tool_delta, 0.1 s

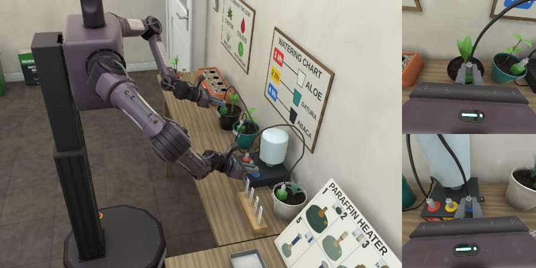R 237 926 1067, 87 41 28, 32 -4 -95, 14. L 126 860 1463, 91 38 17, 19 0 -98, 13. Base. Camera 1000, 2 58 81, 100 -3 0

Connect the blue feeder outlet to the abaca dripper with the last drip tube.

R496499501500499500487 L496500501500499500487 B500500500
